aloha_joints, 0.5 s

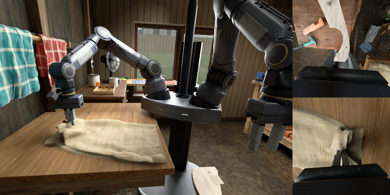R joints 37 46 29 80 -44 62 -24, 522 -371 869, -3 4 -100, 52 -85 -4, 5. L joints -33 42 -62 98 21 54 1, 467 302 949, 0 0 -100, 52 -85 0, 44. Torso joints 526. Base. Camera 877 153 1156, -87 -40 -28, -43 90 4
[-0.575, 0.727, -1.078, 1.705, 0.369, 0.941, 0.011, 0.40, 0.638, 0.808, 0.502, 1.399, -0.776, 1.074, -0.420, 0.04, 0.526, 0.000, 0.000, 0.000]

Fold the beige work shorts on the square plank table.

[-0.574, 0.727, -1.078, 1.705, 0.369, 0.940, 0.011, 0.40, 0.641, 0.822, 0.497, 1.389, -0.779, 1.069, -0.426, 0.06, 0.526, 0.000, 0.000, 0.000]
